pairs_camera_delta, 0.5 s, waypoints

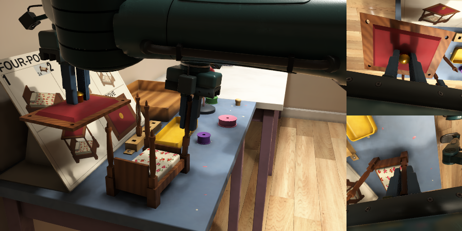R 34 18 751, -10 95 31, 90 21 -38, 12. L -178 -37 629, -1 94 35, 47 -30 83, 21. Base. Camera 391, 0 -94 -34

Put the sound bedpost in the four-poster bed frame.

R: position x=-8 y=+6 z=-2 rotation rx=+2.2 ry=+2.0 rz=-5.3 grip=-12 | L: position x=+0 y=+0 z=+0 rotation rx=-0.1 ry=+0.0 rz=+0.0 grip=-12 | base forward=+0 left=+0 turn_left=+0.0
